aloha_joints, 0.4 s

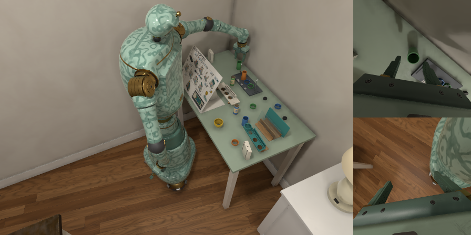R joints 22 26 -119 51 -121 32 -122, 22 -298 509, -40 -5 -91, 20 97 -15, 110. L joints 60 66 -76 50 114 -78 67, 423 629 858, 0 1 -100, 90 -45 0, 58. Torso joints 382. Base. Camera 497 -907 1956, -26 59 -77, 95 31 -8
[1.044, 1.153, -1.334, 0.867, 1.983, -1.368, 1.176, 0.53, 0.390, 0.457, -2.085, 0.887, -2.109, 0.567, -2.121, 1.00, 0.382, 0.000, 0.000, 0.000]

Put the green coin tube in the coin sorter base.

[1.001, 1.060, -1.318, 0.716, 1.981, -1.314, 1.085, 0.53, 0.390, 0.457, -2.085, 0.887, -2.110, 0.567, -2.121, 1.00, 0.382, 0.000, 0.000, -0.001]
